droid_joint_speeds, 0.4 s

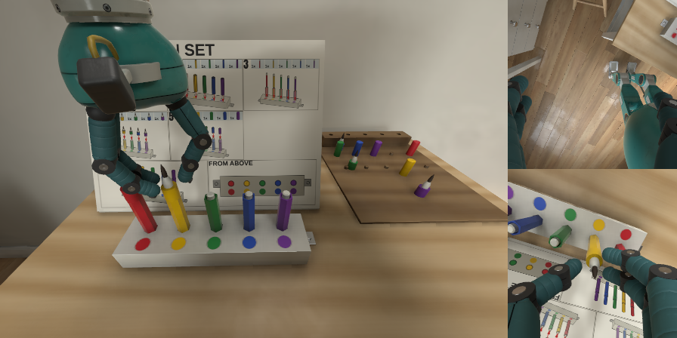R joints 83 33 -70 102 82 -91 -4, 391 -11 136, -1 0 -100, 1 100 0, 21, tips 0 -20 145, 12 18 146, -12 18 146. L joints 6 129 23 107 -47 94 -60, 313 358 418, 0 -1 -100, 1 -100 1, 126, tips 0 75 145, 12 -74 147, -12 -74 147. Torso joints 486. Base. Head -24 37. Camera 188 -35 277, 73 -33 -60, -41 -91 0

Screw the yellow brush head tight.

[0.06, 0.01, -0.06, -0.01, 0.03, 0.05, -2.00, 0.83, 0.000, 0.000, 0.000, 0.000, 0.000, 0.000, 0.000, 0.000, 0.000, 0.00, 0.00, 0.00, 0.00, 0.00, 0.00, 0.00, 0.00, 0.000, 0.000, 0.000, 0.000, 0.000, 0.000, 0.000, 0.000, 0.000, 0.000, 0.000, 0.000, 0.000, 0.00, 0.00]
